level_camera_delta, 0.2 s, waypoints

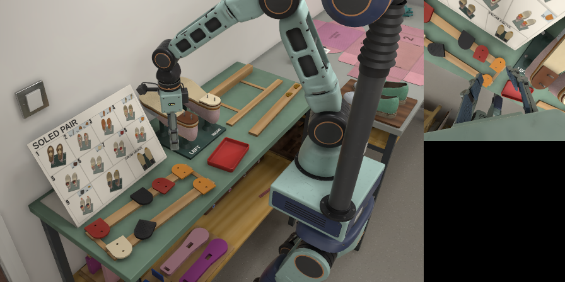R -119 834 1065, 0 100 1, -16 -1 99, 65. Base. Camera 1006, 0 62 78, 100 0 0

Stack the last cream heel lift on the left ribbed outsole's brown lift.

R475517447499525501500
